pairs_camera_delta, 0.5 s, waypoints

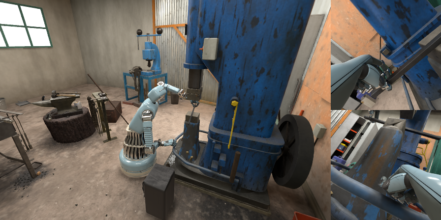R 133 424 1850, 61 62 49, 79 -53 -31, 0, tips 42 103 98, 18 69 61, 5 62 69, -9 59 63, -21 57 57. L 377 -53 1935, 16 89 42, -94 2 33, 11, tips 16 -74 127, 26 -101 128, 7 -102 127, -10 -64 58, -22 -62 51. Camera 1481, 0 -91 -40

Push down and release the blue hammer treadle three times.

R: position x=+0 y=+57 z=+25 rotation rx=+0.2 ry=+0.2 rz=-0.4 thumb thumb_x=+0 thumb_y=+1 thumb_z=-1 index index_x=+1 index_y=+0 index_z=+0 middle middle_x=-1 middle_y=+1 middle_z=+0 ring ring_x=+0 ring_y=+0 ring_z=+0 little little_x=+0 little_y=+0 little_z=+0 | L: position x=+0 y=+1 z=+0 rotation rx=+0.0 ry=+0.1 rz=-0.1 grip=-11 thumb thumb_x=+2 thumb_y=-11 thumb_z=-4 index index_x=-2 index_y=+7 index_z=-1 middle middle_x=-1 middle_y=+7 middle_z=-2 ring ring_x=-1 ring_y=+0 ring_z=+0 little little_x=+1 little_y=+0 little_z=+0
